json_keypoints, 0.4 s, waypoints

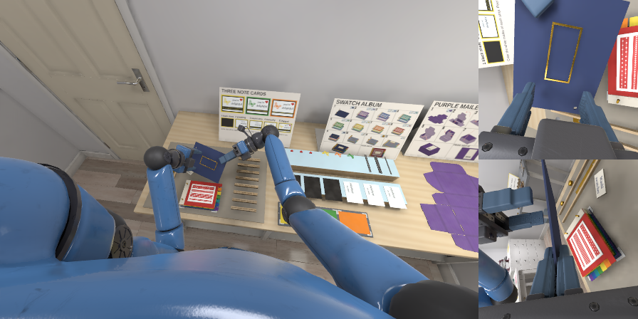R 487 163 200, -44 79 -44, 55 -15 -82, 6. L 461 280 208, 55 -16 -82, -79 22 -57, 62. Base. Head 11 57. Camera 99 14 843, 53 11 -84, 20 -98 0
{"right": {"points": [539.4, 68.8, 252.2, 479.7, 165.2, 210.7, 494.1, 161.2, 189.1]}, "left": {"points": [395.2, 299.1, 306.4, 428.8, 288.9, 184.6, 493.4, 270.7, 231.4]}, "base": [0.0, 0.0, 0.000], "head": [0.199, 0.999]}

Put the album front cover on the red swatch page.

{"right": {"points": [539.8, 85.8, 250.3, 482.3, 182.1, 206.5, 493.5, 179.0, 189.7]}, "left": {"points": [395.8, 298.8, 306.3, 430.1, 288.7, 184.7, 494.3, 270.3, 231.9]}, "base": [0.0, -0.2, 0.000], "head": [0.198, 0.999]}
